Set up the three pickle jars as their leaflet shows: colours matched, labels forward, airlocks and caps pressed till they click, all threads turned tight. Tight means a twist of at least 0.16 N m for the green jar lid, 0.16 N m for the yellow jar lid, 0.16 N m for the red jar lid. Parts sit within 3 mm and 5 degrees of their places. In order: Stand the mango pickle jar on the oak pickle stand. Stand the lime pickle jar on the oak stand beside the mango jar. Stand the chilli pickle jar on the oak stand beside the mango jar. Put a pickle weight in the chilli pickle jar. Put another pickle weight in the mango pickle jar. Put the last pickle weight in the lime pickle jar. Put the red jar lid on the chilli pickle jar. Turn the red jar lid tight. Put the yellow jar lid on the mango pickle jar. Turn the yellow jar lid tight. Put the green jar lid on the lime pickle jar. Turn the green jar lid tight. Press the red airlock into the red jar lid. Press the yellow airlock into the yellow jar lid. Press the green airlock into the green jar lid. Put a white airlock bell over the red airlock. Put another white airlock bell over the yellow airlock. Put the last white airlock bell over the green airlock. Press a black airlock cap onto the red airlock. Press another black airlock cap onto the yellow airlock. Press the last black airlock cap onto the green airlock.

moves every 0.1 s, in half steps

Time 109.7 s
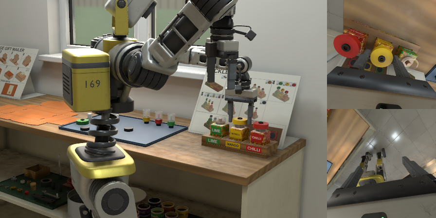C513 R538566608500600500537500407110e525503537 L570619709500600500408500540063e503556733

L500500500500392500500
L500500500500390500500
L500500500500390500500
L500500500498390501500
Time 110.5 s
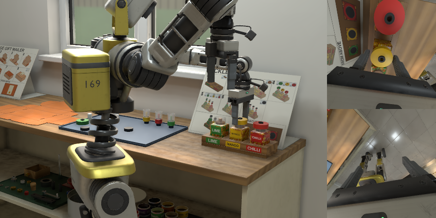C513 R538566608500600500537500407110e525503537 L570619709500600500436500423063e503557733

L500500500500500500486
hold
hold
hold
hold
L500500500500500500493
L500500500500500500504
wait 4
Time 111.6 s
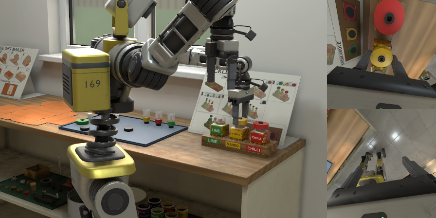C513 R538566608500600500537500407110e525503537 L570619709500600500436500423055e503557733

L500502500500504500500
L500504500500524500500
L500506500500550500500
L500506500500572500500
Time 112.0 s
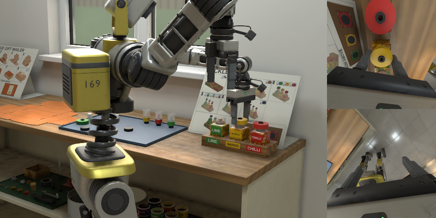C513 R538566608500600500537500407110e525503537 L570619709500600500419500441055e503557733

L500506500500588500500
L500506500500594500500
L500506500500596500500
L500506500500582500500
